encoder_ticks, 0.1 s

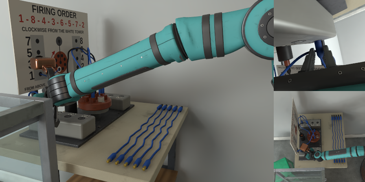R joints 19 23 90 -79 24 90, 964 -397 900, 64 -64 -43, 71 71 0, 23. Camera 571 387 1142, 5 -97 -22, -100 -5 0
2259,2310,3067,1148,2324,3074,23

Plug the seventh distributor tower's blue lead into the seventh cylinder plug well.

2259,2309,3068,1144,2323,3080,30
